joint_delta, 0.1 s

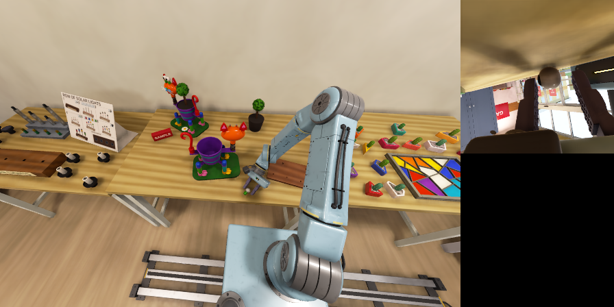R joints 12 52 25 123 8 52 15, 361 147 22, -58 48 -66, -64 -77 0, 36. Torso joints 513. Base. Camera 16 192 695, 63 6 -78, 10 -100 0

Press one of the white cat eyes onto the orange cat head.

R499509495503504482499500 B500500500
